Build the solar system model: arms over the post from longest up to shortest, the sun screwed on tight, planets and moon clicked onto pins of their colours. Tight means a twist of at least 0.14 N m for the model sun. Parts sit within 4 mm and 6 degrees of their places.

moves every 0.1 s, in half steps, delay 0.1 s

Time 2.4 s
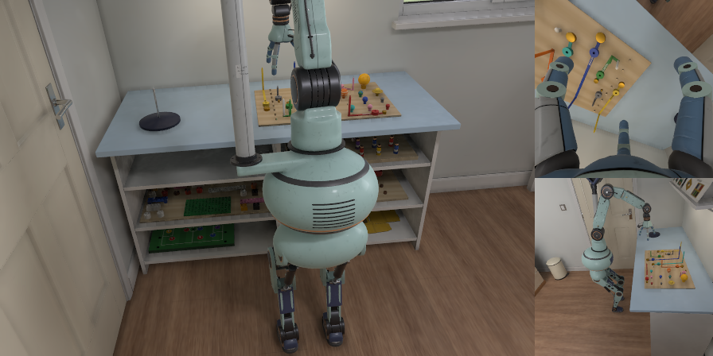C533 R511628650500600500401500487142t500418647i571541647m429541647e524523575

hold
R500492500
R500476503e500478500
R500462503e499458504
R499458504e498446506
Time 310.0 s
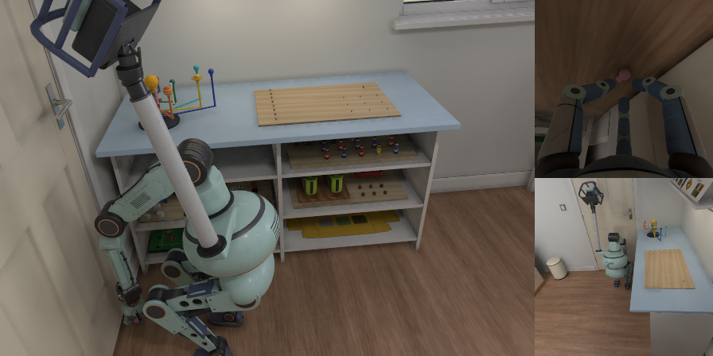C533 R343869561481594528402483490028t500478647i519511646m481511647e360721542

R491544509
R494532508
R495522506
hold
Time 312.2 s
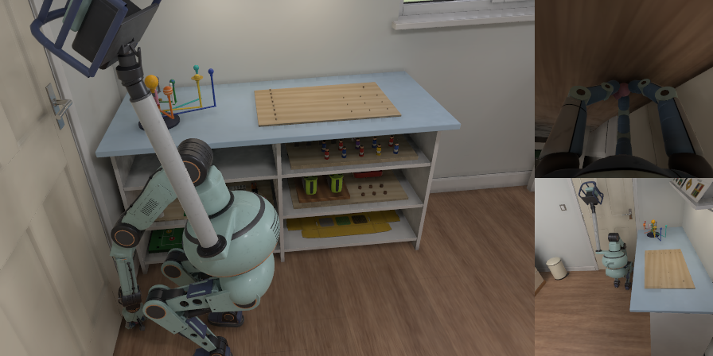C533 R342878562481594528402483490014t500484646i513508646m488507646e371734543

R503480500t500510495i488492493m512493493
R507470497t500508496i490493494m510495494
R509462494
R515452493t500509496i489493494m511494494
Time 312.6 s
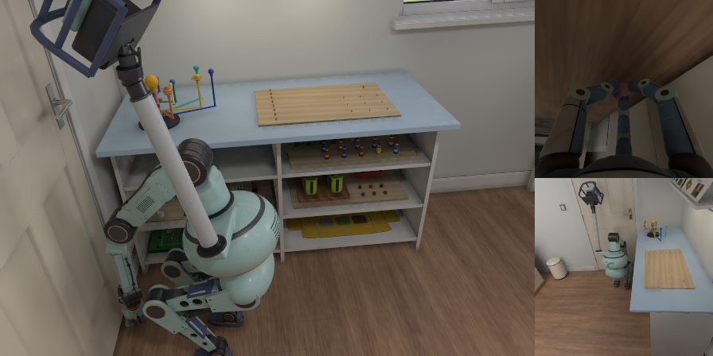C533 R343873562480594528402483490014t500484646i513508646m488507646e366729543

R520444490
R519448491
R515458493t500510495i487492492m512493493
R510478497t500512494i486491491m514492492
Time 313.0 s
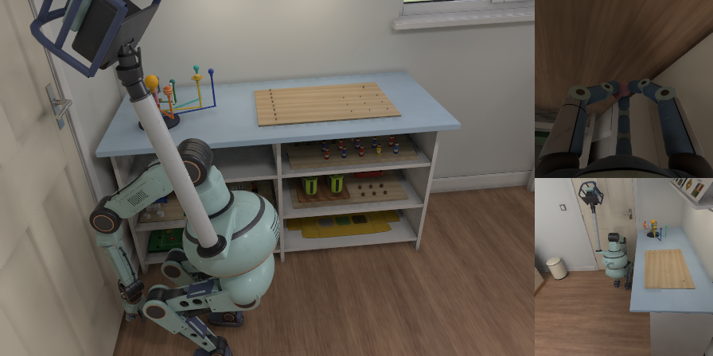C533 R347862560480594528402483490014t500484646i513508646m488507646e357717543

Rt500510495i488492492m512493493
R500500500t500508497i490493495m510495495
Rt500508496
hold
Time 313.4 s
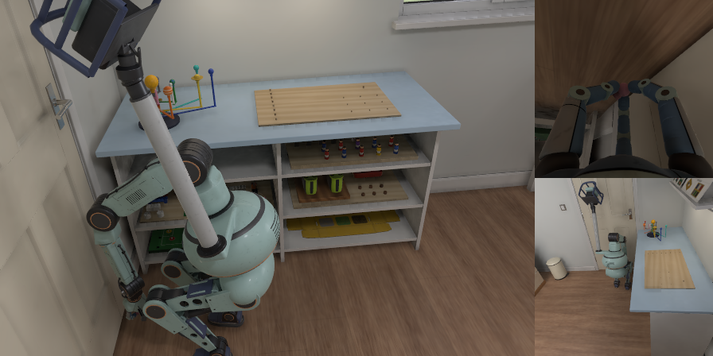C533 R347860560481594528402483490014t500484646i513508646m488507646e355714542

Ri490493494
hold
R502500501
hold
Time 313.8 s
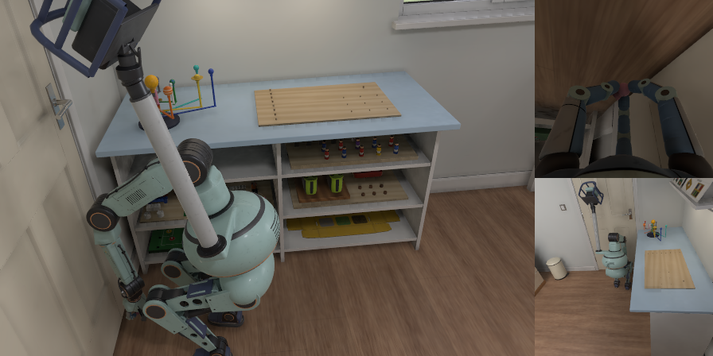C533 R347860560481594528402483490014t500484646i514508646m488507646e355714542

hold
hold
B496499500
B485497500
R500500500 B470493500
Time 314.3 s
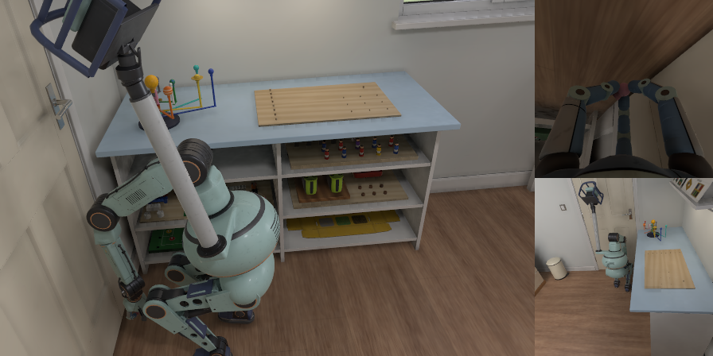C533 R348860560481594528402483490014t500484646i514508646m488507646e356714543

B457490500
B449488500
B445487500
B449488500
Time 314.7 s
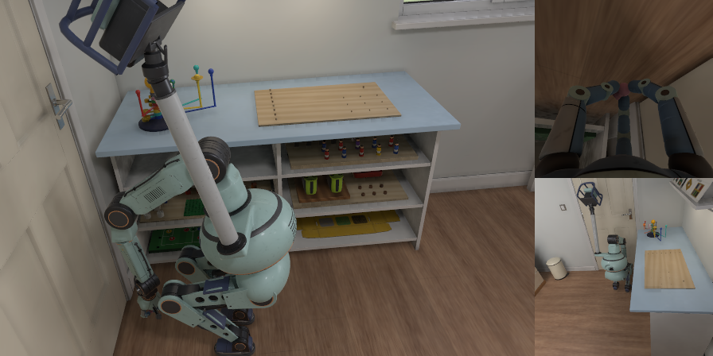C533 R365861562481594528402483490014t500484646i514508646m488507646e373714545

B457490500
B469493500
B484496500
hold
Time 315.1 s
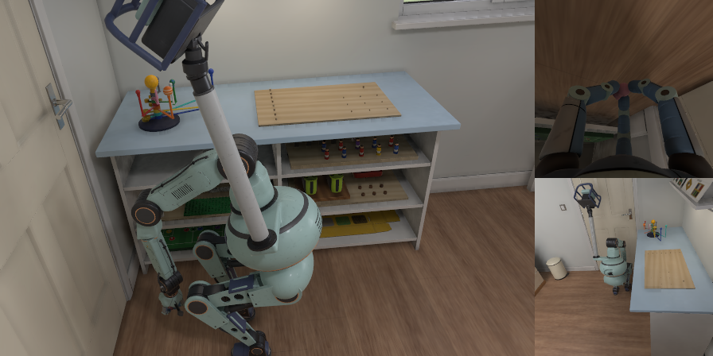C533 R385860565480594528402483490014t500484646i514508646m488507646e393714548

hold
hold
hold
hold
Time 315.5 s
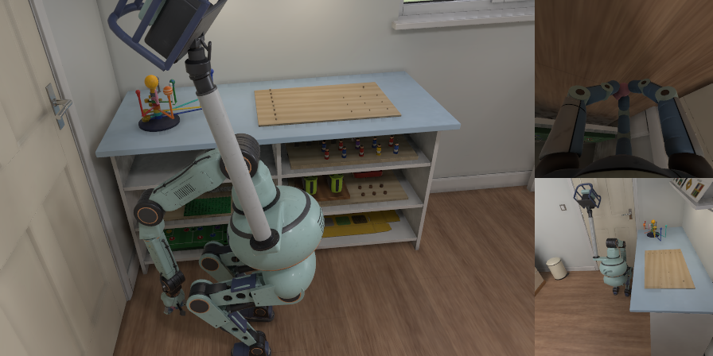C533 R385860565481594528402483490014t500484646i514508646m488507646e393714548

hold
R500494500
R500486500e503486500
R500478500i490492494m509494495e506478499
R500468500e508468499
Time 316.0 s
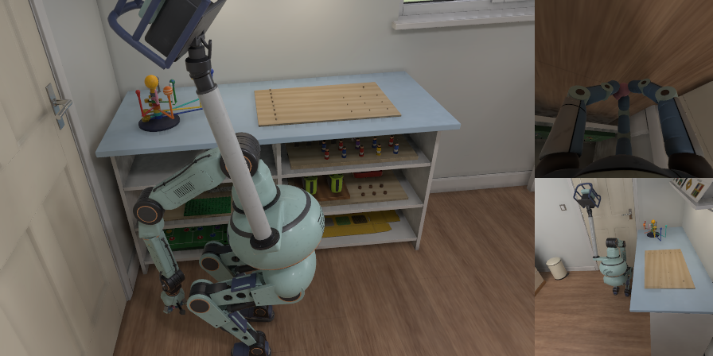C533 R385857565481594528402483490015t500484646i514508646m488507646e394711548

R500460500e508460499
R500452500e508452499
R500446500e506446499
R497448500e506448499
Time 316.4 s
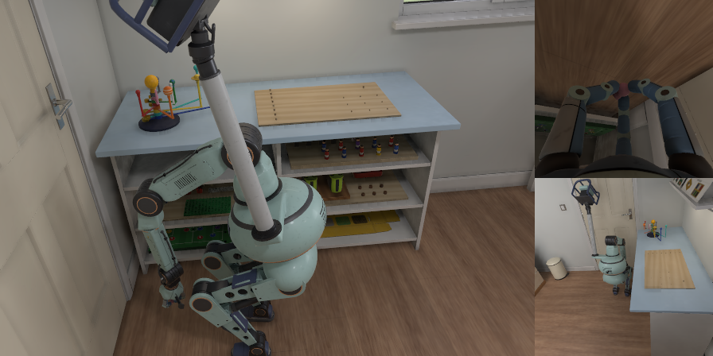C533 R386849565481594528402483490015t500484646i514508646m488507646e395704548

R497456500e510456500
R500460500e513460499
R500456500e510456500
R500460500e510460500
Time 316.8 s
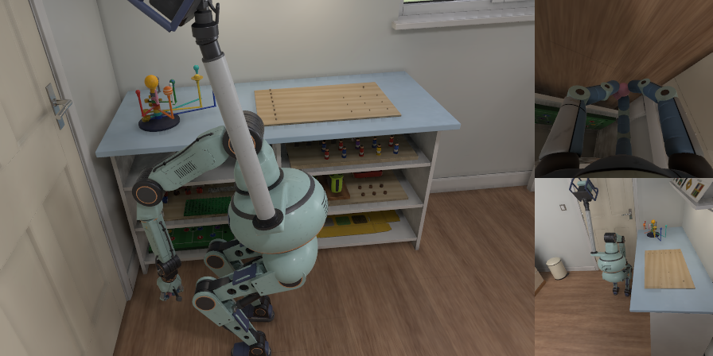C533 R385838565481594528402483490015t500484646i514508646m488507646e397693548

R500460500e508460499
R500462500e508462499
R500458500e506458499
R500456500e503458500
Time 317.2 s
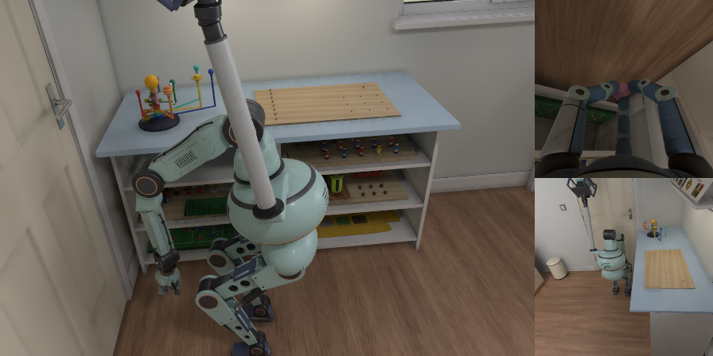C533 R385829565481594528402483490015t500484646i514508646m488507646e399684547

R500456500e500458500
R500460500e500460500
R500464500e503464500
R500458500e500458500
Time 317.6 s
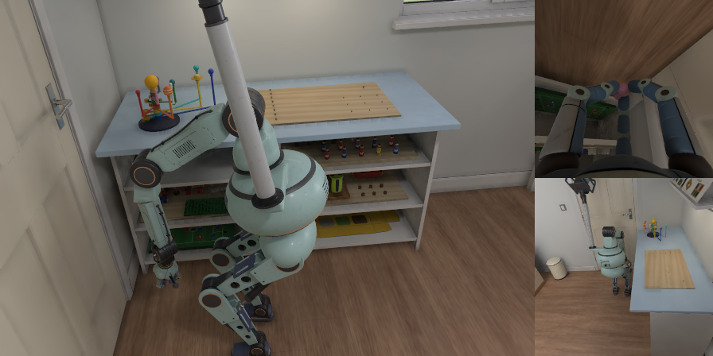C533 R385820565481594528402483490015t500484646i514508646m488507646e399675547

R500456500e497456500
R497456500e496458499
R500458500e494458501
R499458502e494458501
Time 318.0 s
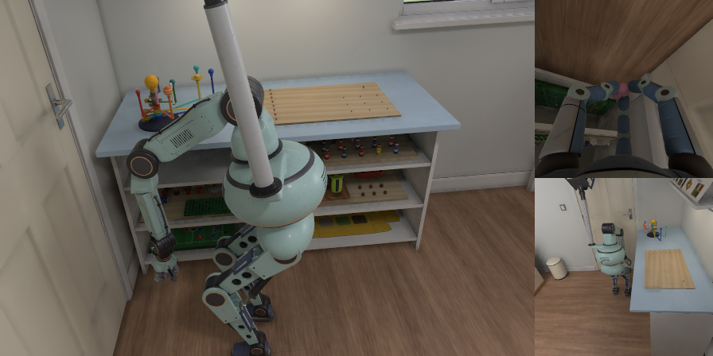C533 R385811565481594528402483490015t500484646i514508646m488507646e398666547

R497460500e494460501
R497460500e496460499
R498456499e493456500
R500456500e493456500
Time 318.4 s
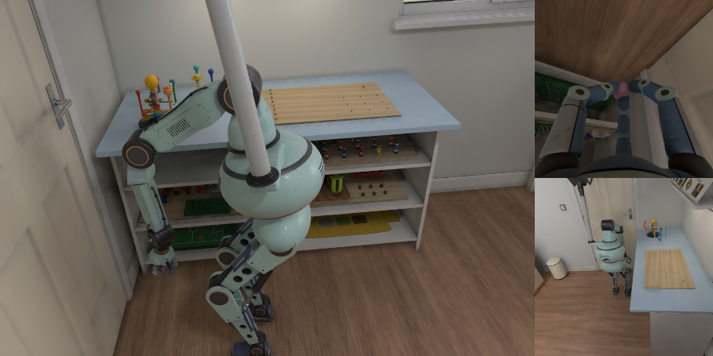C533 R384800565481594528402483490015t500484646i514508646m488507646e397654547

R503466500e496466499
R502474501e498474499
R504482501e500482500
R506490499
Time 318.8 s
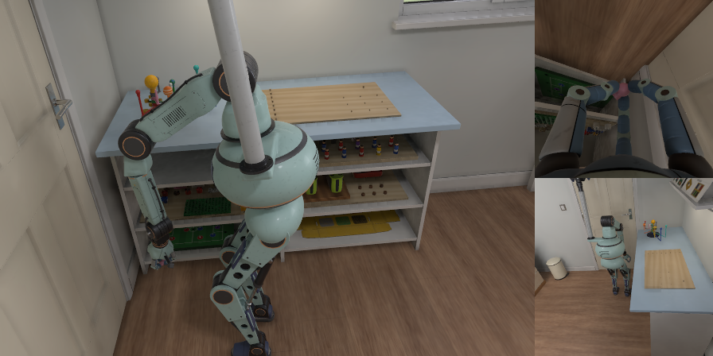C533 R385794565481594528402483490015t500484646i514508646m488507646e396649547

R508500499
hold
hold
hold
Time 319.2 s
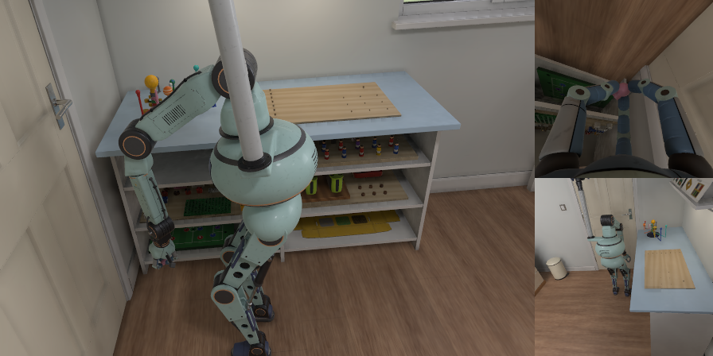C533 R386794565481594528402483490015t500484646i514508646m488507646e396648547

hold
R494480501
R489458502501502498500
R479434502501502496500
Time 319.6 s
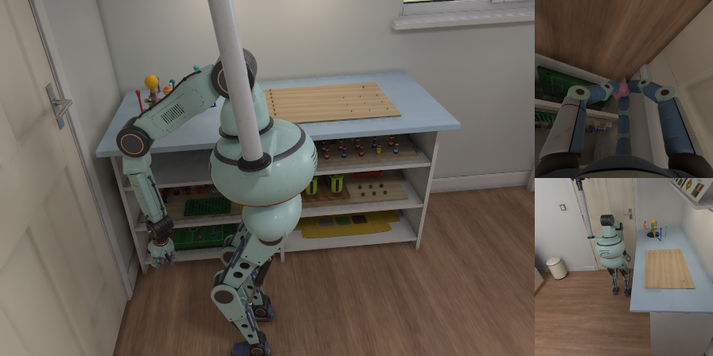C533 R385791565481594528402483490015t500484646i514508646m488507646e395646547

R473412503500504493500t500509496i489492494m510494495
R470398503501504491500
R470394503501506488500t500511495i488491492m511493493
R472392504501506488500t500512494i486490491m513492492
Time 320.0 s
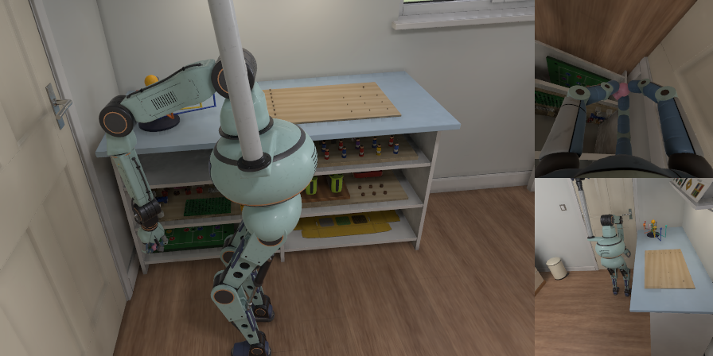C533 R380772566486595529401488492014t500484646i514507646m488507646e387628547

R475390504503506490500i485490491m514491492
R478392504503506490500m513492492
R479390505501508491500
R482388504500508493500
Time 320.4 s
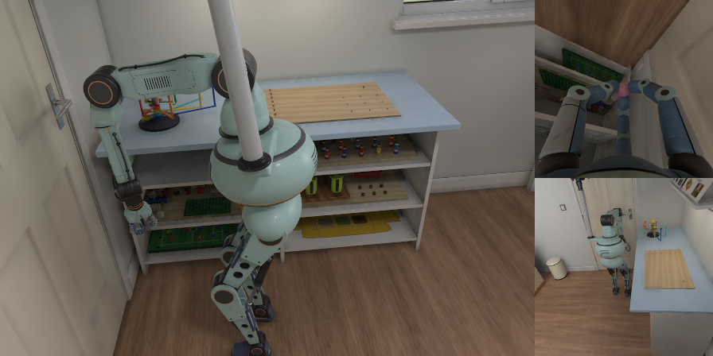C533 R374746567495595530400496498014t500484646i513507646m488506646e382599547

R486390505499506494500
R489390505497504498500
R494388505497506498500
R495390506497506498500
